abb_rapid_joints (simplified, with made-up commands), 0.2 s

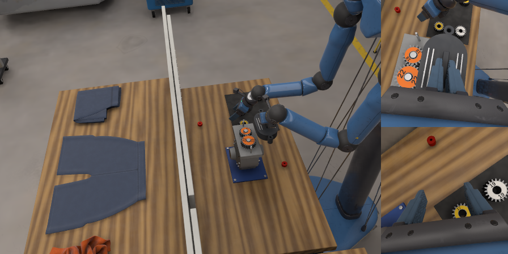R joints 6 1 86 -13 -54 -156, 550 -306 119, 52 -24 -82, -43 -90 -1, 73. L joints -19 8 110 36 -101 122, 446 -45 309, 1 -62 -79, -100 -2 0, 12. Torso joints 842. Base. Camera 832 1177 1582, -2 -70 -72, -99 10 -7
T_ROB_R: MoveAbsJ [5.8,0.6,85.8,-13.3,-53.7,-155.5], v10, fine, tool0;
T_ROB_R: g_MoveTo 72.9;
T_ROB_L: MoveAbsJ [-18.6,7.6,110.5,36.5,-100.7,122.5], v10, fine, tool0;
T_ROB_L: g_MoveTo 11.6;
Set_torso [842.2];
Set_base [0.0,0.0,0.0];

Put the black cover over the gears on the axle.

T_ROB_R: MoveAbsJ [5.8,0.5,86.0,-13.3,-53.8,-155.5], v10, fine, tool0;
T_ROB_L: MoveAbsJ [-18.9,8.1,110.2,36.5,-100.4,122.7], v40, fine, tool0;
T_ROB_L: g_MoveTo 0.0;
